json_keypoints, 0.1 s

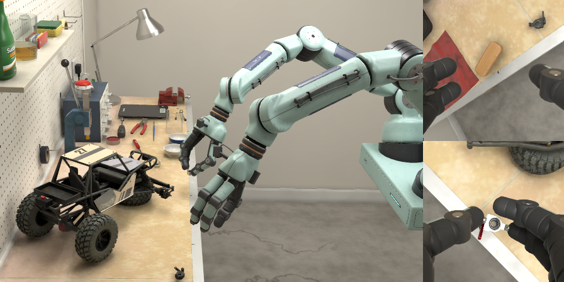R 815 -11 101, 46 23 -86, 66 -73 16, 18, tips 0 -22 176, 15 9 175, -15 27 178. L 782 525 203, 46 19 -87, -47 -77 -42, 78, tips 0 51 177, 15 -50 178, -15 -49 178. Camera 874 1725 860, -7 -93 -36, -100 5 4
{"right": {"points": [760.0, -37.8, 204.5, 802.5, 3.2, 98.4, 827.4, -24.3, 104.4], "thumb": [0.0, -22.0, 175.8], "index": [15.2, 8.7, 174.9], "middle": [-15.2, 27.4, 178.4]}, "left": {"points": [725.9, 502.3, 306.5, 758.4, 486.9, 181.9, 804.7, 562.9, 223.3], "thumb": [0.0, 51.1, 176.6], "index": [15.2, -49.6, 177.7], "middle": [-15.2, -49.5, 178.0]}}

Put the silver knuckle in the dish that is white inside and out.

{"right": {"points": [762.5, -84.5, 207.6, 811.4, -51.8, 102.4, 825.7, -69.6, 106.1], "thumb": [0.0, -13.1, 172.8], "index": [15.2, 9.0, 175.0], "middle": [-15.2, 13.4, 174.4]}, "left": {"points": [725.7, 502.0, 306.7, 758.3, 486.8, 182.2, 804.5, 562.7, 223.5], "thumb": [0.0, 51.2, 176.9], "index": [15.2, -49.7, 177.6], "middle": [-15.2, -49.6, 178.4]}}
